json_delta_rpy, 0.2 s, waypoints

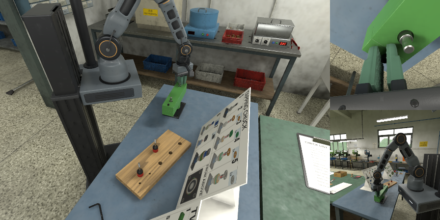R 408 -47 118, 0 0 -100, -97 -25 0, 9. Base. Camera 80 -898 645, 21 75 -63, 97 -26 1

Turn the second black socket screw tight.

{"arm": {"position": {"x": 0.5, "y": -1.3, "z": 0.9}, "rotation": {"roll": 0.0, "pitch": 0.0, "yaw": -28.0}, "grip": 0.00}}
